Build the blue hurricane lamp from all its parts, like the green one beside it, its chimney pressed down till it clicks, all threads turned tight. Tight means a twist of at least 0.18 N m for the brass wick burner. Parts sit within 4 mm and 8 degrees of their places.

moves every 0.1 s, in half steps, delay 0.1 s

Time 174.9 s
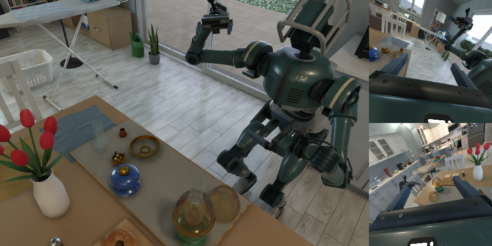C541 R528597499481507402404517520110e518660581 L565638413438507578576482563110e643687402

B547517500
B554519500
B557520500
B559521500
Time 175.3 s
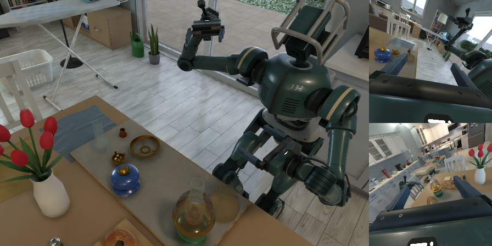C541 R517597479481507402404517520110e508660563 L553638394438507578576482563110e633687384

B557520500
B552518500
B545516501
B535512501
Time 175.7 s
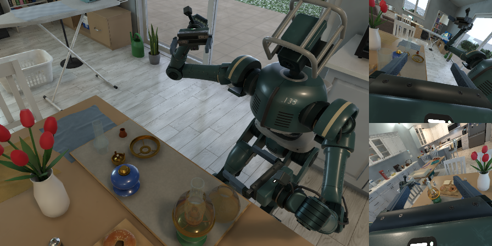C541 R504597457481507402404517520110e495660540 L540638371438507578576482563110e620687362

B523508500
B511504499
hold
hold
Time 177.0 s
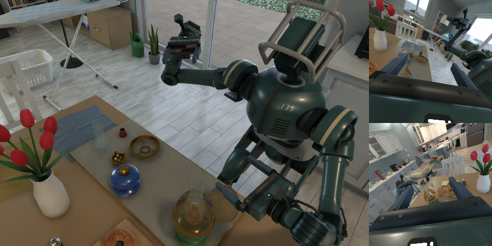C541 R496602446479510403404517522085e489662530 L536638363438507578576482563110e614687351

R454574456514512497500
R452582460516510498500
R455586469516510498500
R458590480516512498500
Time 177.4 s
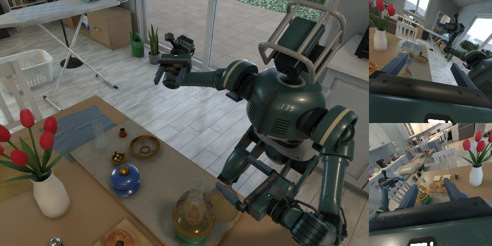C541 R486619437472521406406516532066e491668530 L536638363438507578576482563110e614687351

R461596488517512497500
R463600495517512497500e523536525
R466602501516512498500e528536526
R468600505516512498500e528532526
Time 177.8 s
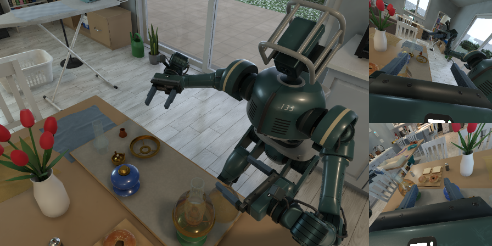C541 R477640435464533413410513542066e495675534 L536638363438507578576482563110e614687351

R469598509517510497500
R472598518517510497500
R475594529514512497500
R481592540516512498500
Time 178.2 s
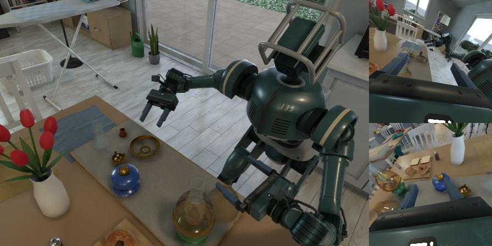C541 R470662438458544421414510551066e501681541 L536638363438507578576482563110e614687351

R487590551517512497500
R489588558517512497500
R490586560517512497500
R490586557514510497500
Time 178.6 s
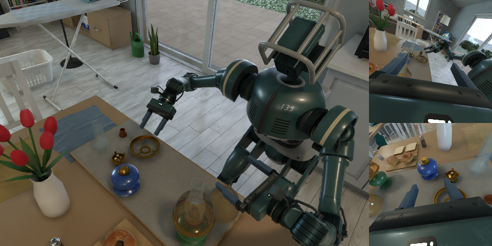C541 R467682449452554431419505559066e512685551 L536638363438507578576482563110e614687351

R490580548513508498500
R491570536510508498500
R492554523507506498500
R493536510504504498500
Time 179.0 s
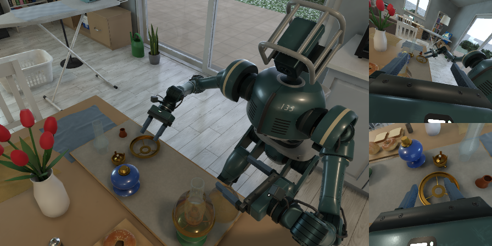C541 R465698459449560438423501564066e523691556 L536638363438507578576482563110e614687351

R496520502
R499508499
hold
R500500500
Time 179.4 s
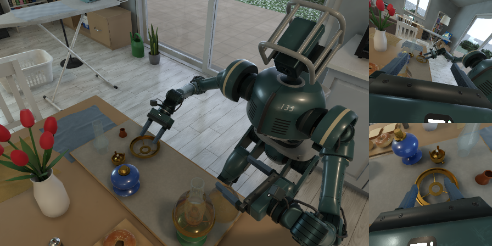C541 R465702460449561440424500565066e526692556 L536638363438507578576482563110e614687351

hold
R497502500
R492512500
R486522500503500500500
R484530499
R486534495
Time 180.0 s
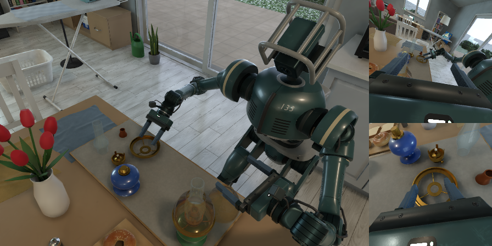C541 R463705460449562440424500565066e525693556 L536638363438507578576482563110e614687351

R490536490
R493532490
R493524493
R496516496499500501526
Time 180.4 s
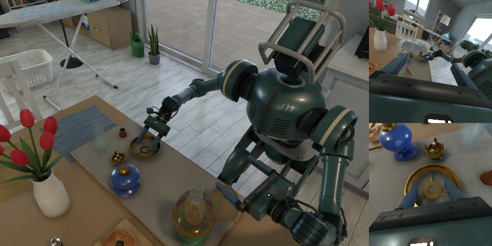C541 R461712458449562441424500565066e526695554 L536638363438507578576482563110e614687351

R499510499
hold
hold
R500500500
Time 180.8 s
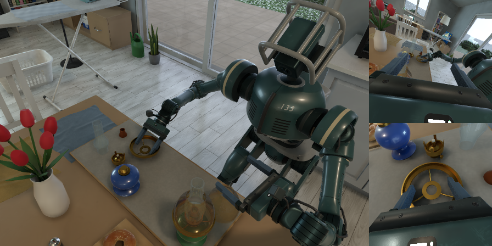C541 R460715458449562440424499565085e527696553 L536638363438507578576482563110e614687351

hold
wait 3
R500494500
R500484497
R500466492500498500500
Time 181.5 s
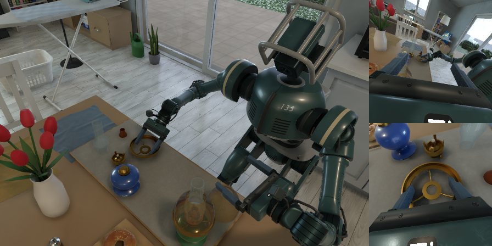C541 R460714458449562440424499565087e527696553 L536638363438507578576482563110e614687351

R500452483501494499500
R498436468500492500500
R496428452500488500500
R494428437500486500500
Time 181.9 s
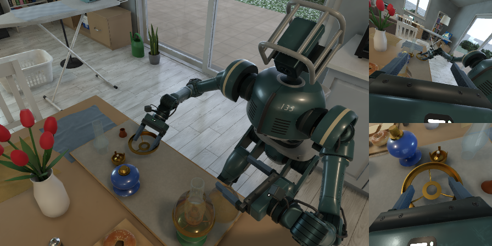C541 R460704453451562439422500562087e519693551 L536638363438507578576482563110e614687351

R489432427500484500500
R484438418500484500500
R479446411500484500500
R473456406499482501500
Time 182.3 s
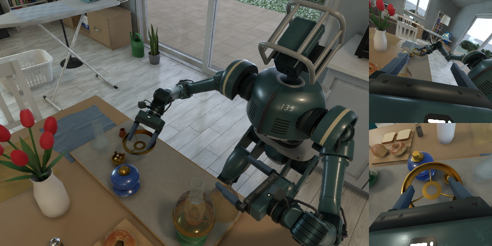C541 R457689437459562433415500552087e504689537 L536638363438507578576482563110e614687351

R469462405499482501500
R466476413499484501500
R467488422499486501500
R473504441499490501500
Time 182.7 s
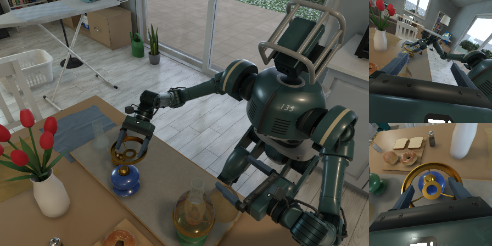C541 R452682417469562428408500540087e494687515 L536638363438507578576482563110e614687351

R479512461499494501500
R488516481
R496514493
hold
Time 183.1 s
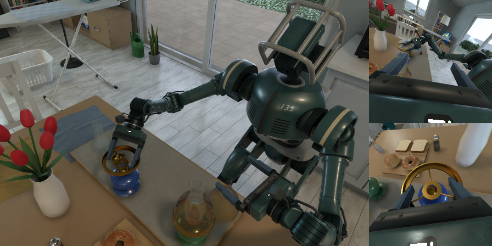C541 R447684407473562427406500535087e493687506 L536638363438507578576482563110e614687351

R499502501
hold
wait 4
R501500501
hold
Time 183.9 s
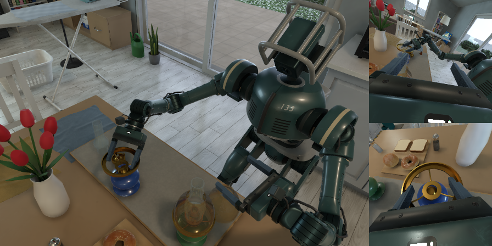C541 R447685407472562426406500535087e493687506 L536638363438507578576482563110e614687351

hold
hold
R501500499
R506502497
R510504495497498500500
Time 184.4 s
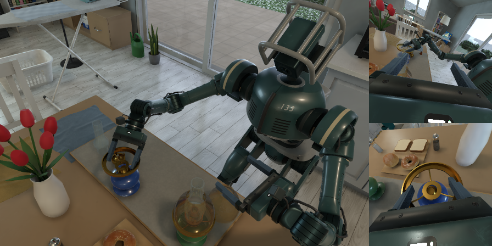C541 R447685407472562427406500535087e493687506 L536638363438507578576482563110e614687351

R508506497
R504508498499500501500
R500510500
R500512500
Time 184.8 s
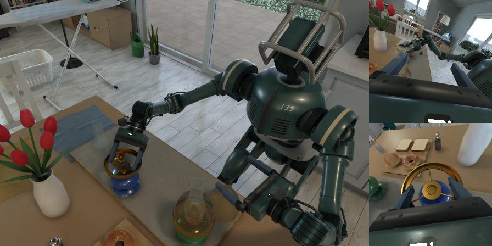C541 R449687407472561426406500535087e494688507 L536638363438507578576482563110e614687351

R500512500
R500512500
R500512500
R500512500
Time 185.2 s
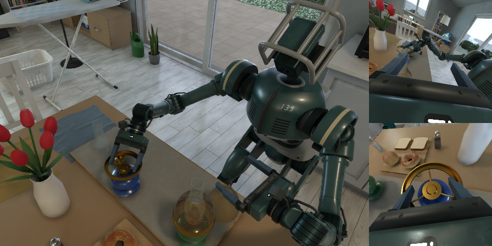C541 R449689407472561426406500535087e495689508 L536638363438507578576482563110e614687351

R500510500
R500510500
R500508500
R500508500
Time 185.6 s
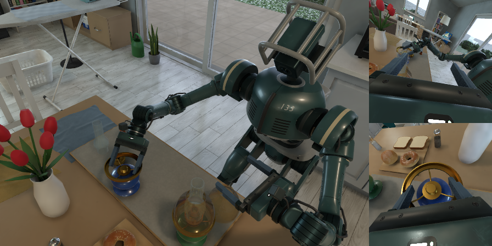C541 R449691407472560425406499535087e495690508 L536638363438507578576482563110e614687351

hold
R500500500500500500500
hold
R500502500
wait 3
R500502500501500499485
hold
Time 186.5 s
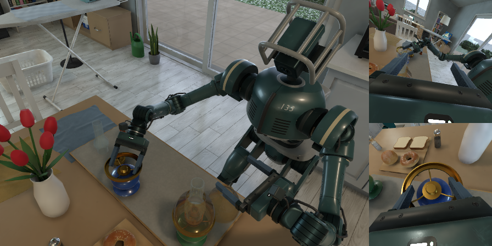C541 R449691407472560425406499535087e496690508 L536638363438507578576482563110e614687351

hold
hold
hold
hold
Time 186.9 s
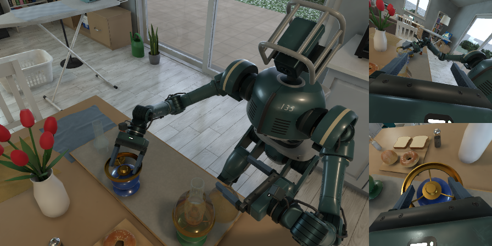C541 R449691407472561426406500535081e495690508 L536638363438507578576482563110e614687351

hold
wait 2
R500494500
R500488500
R500478500
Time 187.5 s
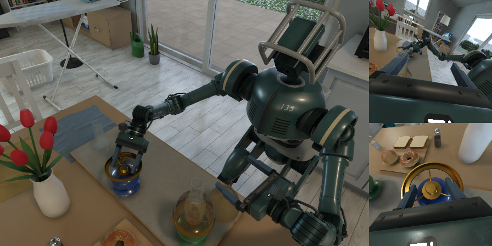C541 R449691407472561426406500535072e495690508 L536638363438507578576482563110e614687351

R499466501
R495456506506498500500
R492454512511496500500
R484462517516494498500
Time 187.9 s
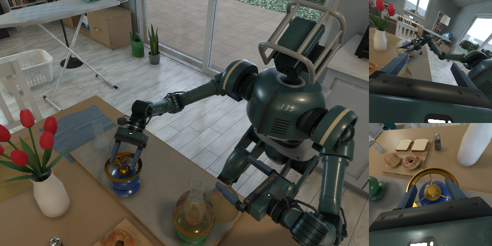C541 R448684407473562426406499534072e493687507 L536638363438507578576482563110e614687351

R477472525523490497500
R473484532528488496500
R473498538531486496506
R474508542532486498500
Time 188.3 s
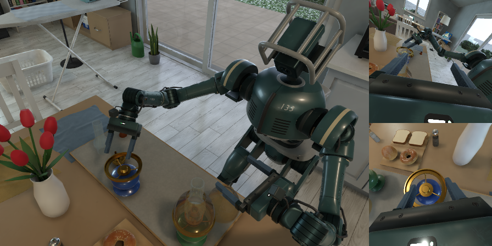C541 R444678412479574435404496527072e488677503 L536638363438507578576482563110e614687351

R476514543532486498500
R477520544532486495500
R480524544532486495500
R483528544532486498500
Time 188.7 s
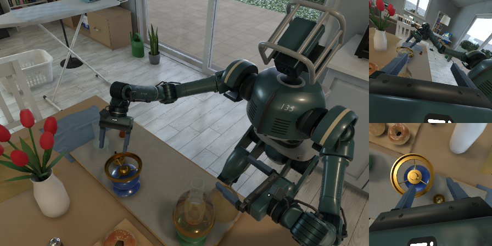C541 R439680422489588453401495514078e486668500 L536638363438507578576482563110e614687351

R486532544532486498500
R488536541534486496500
R493538540534486496500
R494540538531486496500
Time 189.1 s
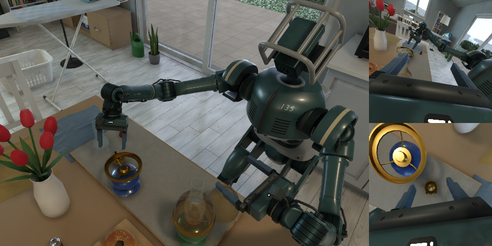C541 R436687431495597475400496501078e485664497 L536638363438507578576482563110e614687351

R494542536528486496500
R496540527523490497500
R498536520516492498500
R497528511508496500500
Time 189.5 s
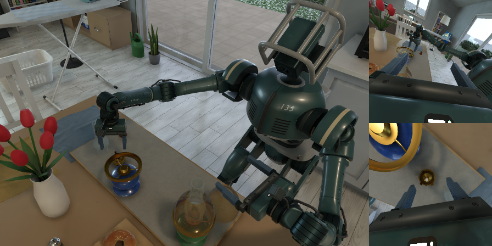C541 R435696438500600495400499491078e485663494 L536638363438507578576482563110e614687351

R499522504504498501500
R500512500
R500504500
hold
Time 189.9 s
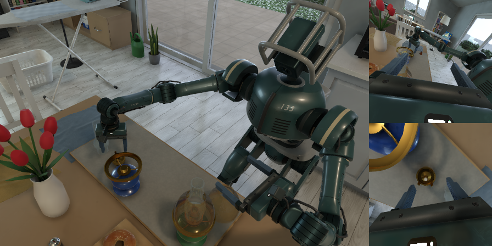C541 R435701440500600500401500488078e485664494 L536638363438507578576482563110e614687351

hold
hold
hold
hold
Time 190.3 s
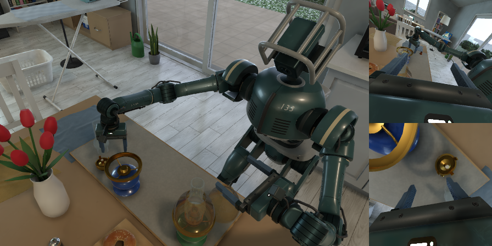C541 R435701440500600500401500488078e485664494 L536638363438507578576482563110e614687351

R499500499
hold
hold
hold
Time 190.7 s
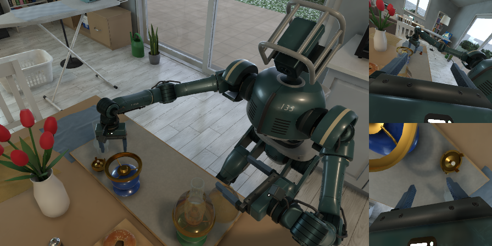C541 R435701440500600500401500488078e485664494 L536638363438507578576482563110e614687351

B505499500
B517497500
R499502499501500499500 B528495500
B529495500
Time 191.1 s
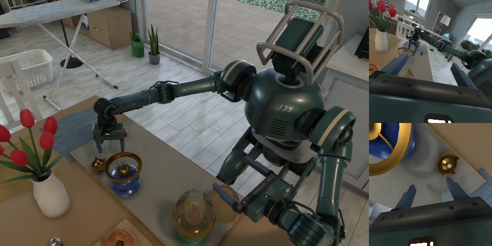C541 R431701438500600500401499488078e482664492 L532638361437507578576482563110e611687350

B519497500
hold
hold
hold
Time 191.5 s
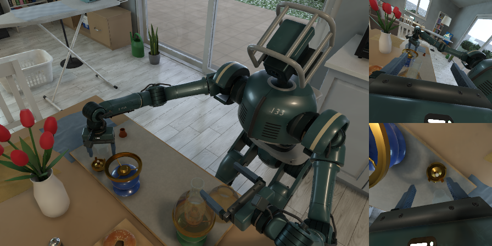C541 R425701434500600500401500488078e475664487 L526638357438507578576482563110e604687345

hold
hold
hold
R496502496500496500500
R490504493500490500500
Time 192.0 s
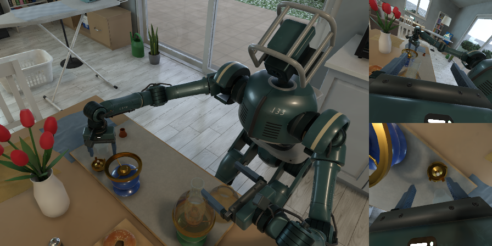C541 R425701434500600500401500488078e475664487 L526638358438507578576482563110e604687346

R483506486500484500500
R477512484501480501500
R480518484501482501500
R486526489500486500500
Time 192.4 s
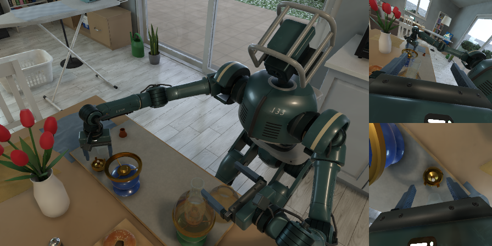C541 R421703431500600500403500476078e476661482 L526638358438507578576482563110e604687346

R491532495
R497534497
R500530500
R500524500
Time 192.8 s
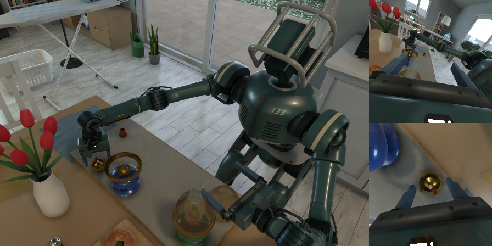C541 R420710430500600500404500471078e477662478 L526638358438507578576482563110e604687346

R500514500
R500508500
hold
hold
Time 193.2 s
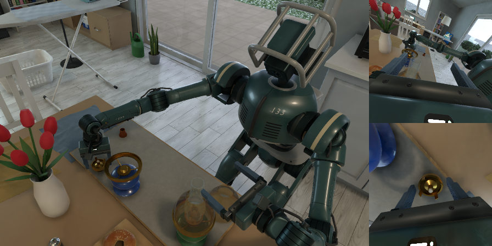C541 R420713430500600500404500471078e477664478 L526638358438507578576482563110e604687346

R500498500500498500460
R500498500500498500460
R499500501500500500460
R499500501500500500460
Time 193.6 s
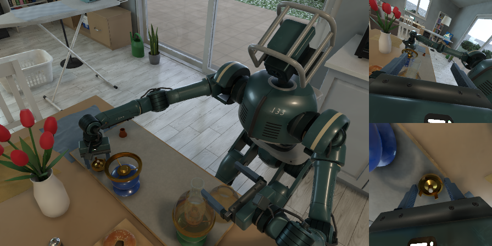C541 R420713430500600500404500470064e477664479 L526638358438507578576482563110e604687346

R500500500500500500460
R500500500500500500490
R500500500500500500490
R500500500500500500490
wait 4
R500494500
R501486499
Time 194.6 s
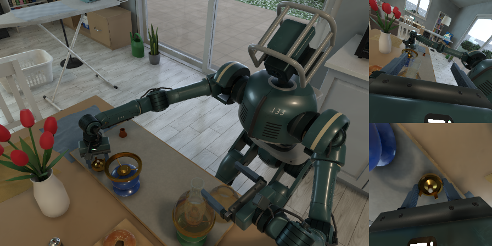C541 R420713430500600500404500471058e477664478 L526638358438507578576482563110e604687346

R503470497500498500500
R506456497500494500500
R511438494500486500500
R517424488500480500500
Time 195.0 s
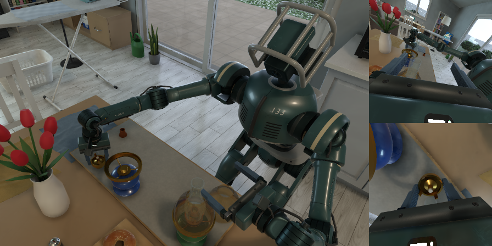C541 R421705429500600500406500467058e476661479 L526638358438507578576482563110e604687346

R522416482500474500500
R525416480500470500500
R528416474501466499500
R533422468501466499500
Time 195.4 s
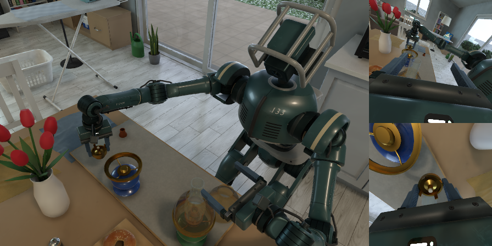C541 R426687425500600500414500448058e475654479 L526638358438507578576482563110e604687346

R539434462500466500500
R545448455500466500500
R554470452500466500500e505478486
R562492452500466500500e500484494
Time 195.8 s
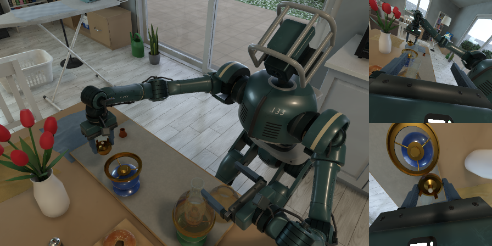C541 R435674416500600500431500428058e477647473 L526638358438507578576482563110e604687346

R558514464501470499500e499496507
R554528474500476497500e496502516
R542536485500482497500e495502517
R529536492499488499500e493502516
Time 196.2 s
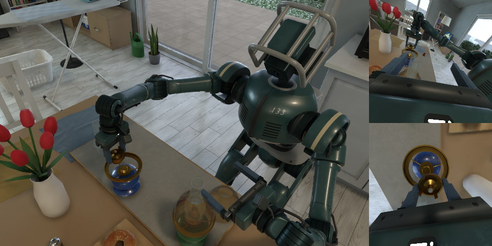C541 R447677409500600500448500415058e477645474 L526638358438507578576482563110e604687346

R514526497500494500500
R506518500
R501508499
hold
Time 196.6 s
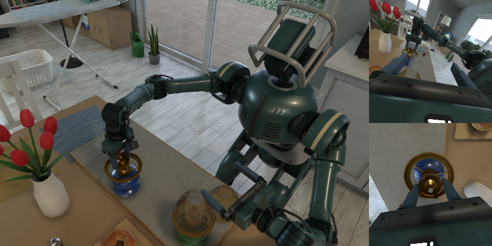C541 R450682408500600500452500413058e476646476 L526638358438507578576482563110e604687346

hold
R500500500
R503502500
R507506501
R507508501
R503510500
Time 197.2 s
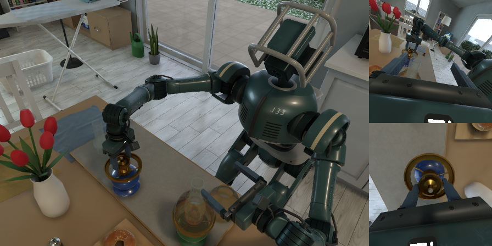C541 R450683408500600500451500413058e476647477 L526638358438507578576482563110e604687346

R500510500
R499510501
R500510500
R500512500
